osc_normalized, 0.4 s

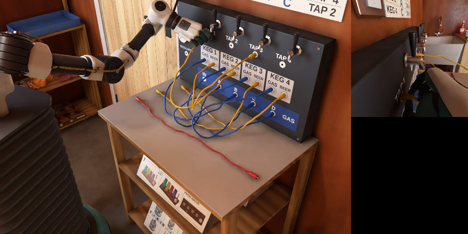R 633 -530 255, 51 -45 -73, -51 -84 17, 1, tips 17 35 107, 18 58 110, 7 45 63, -10 43 56, -22 42 51. Base. Camera -508 -947 754, 73 37 -58, 42 -90 -4

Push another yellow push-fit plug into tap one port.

[-0.085, 0.048, 0.041, 0.000, 0.000, 0.000, 0.65, -0.014, -0.177, 0.080, -0.037, 0.186, 0.075, -0.003, -0.002, 0.036, 0.002, -0.019, 0.056, 0.004, -0.013, 0.029, -0.002, 0.002, -0.001]
